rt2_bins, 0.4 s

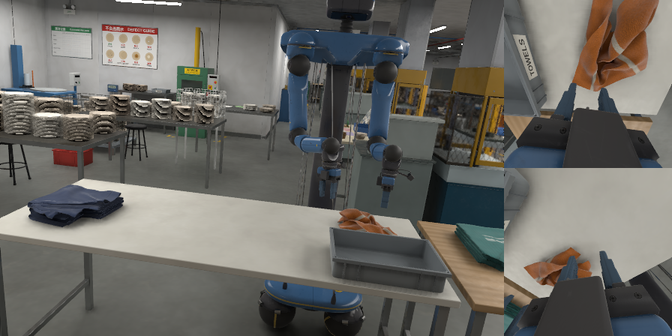R 451 -16 148, 8 5 -100, -55 -83 -9, 44. L 481 230 148, 9 -1 -100, -97 21 -9, 44. Base. Camera 2188 -149 687, -96 -12 -25, -14 99 8

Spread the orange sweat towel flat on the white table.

0 133 157 112 121 134 185 136 140 139 112 129 135 115 136 128 128 128
